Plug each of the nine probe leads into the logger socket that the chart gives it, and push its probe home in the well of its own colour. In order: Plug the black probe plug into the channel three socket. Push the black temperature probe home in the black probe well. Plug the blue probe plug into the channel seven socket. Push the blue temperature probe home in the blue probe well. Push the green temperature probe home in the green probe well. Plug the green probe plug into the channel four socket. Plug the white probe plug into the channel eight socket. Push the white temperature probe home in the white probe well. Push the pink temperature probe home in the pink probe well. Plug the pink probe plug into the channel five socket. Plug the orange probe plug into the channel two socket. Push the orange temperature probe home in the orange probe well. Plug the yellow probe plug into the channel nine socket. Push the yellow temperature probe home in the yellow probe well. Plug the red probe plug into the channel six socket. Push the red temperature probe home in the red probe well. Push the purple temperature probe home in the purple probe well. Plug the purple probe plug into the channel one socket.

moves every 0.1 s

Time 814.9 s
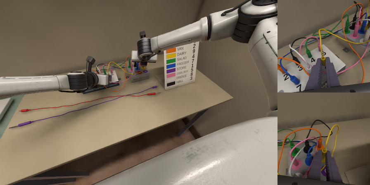C550 R502592396502570571600501496011e566514323 L447600371513558580599500484012e391528269

R500528499e500517504
R500523498e504516503 L500518497
R500524498e503512502
R500522499e500509502 L500517498
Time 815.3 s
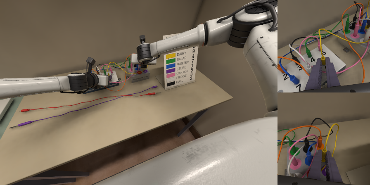C550 R502593396502567574600502496011e566518325 L447600372513558580599500484012e391529269

R501514500e501502500 L500509499
R501506500e502498499 L500501501
R501504500 L500499501
hold
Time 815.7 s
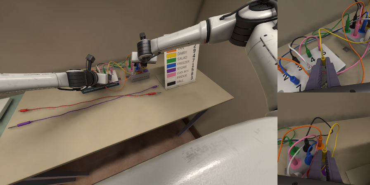C550 R503593395502571571600501497011e567517323 L447600371514561578599499483012e392525268

R500503500
hold
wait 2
R500502500499500500510 L500500500500500500510
R500501500499500500507 L500500500500500500506
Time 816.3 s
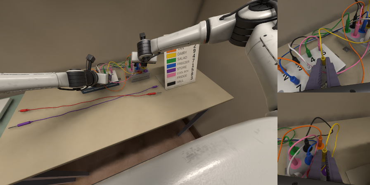C550 R503593395502571571600501496011e567517323 L447600371514561578599499483012e393525268

L500501500
L500501500
hold
hold
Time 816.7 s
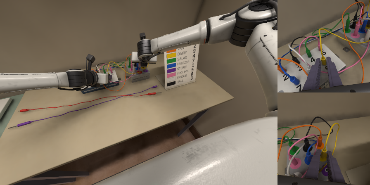C550 R503593395502571570600501497018e567517323 L447600371514561578599499483018e392525268

hold
hold
R499490492500500500503 L499491491500500501503
R497479484499499499500 L498479482499501501500
R491464480496495499500 L501460481497502501500e496461486
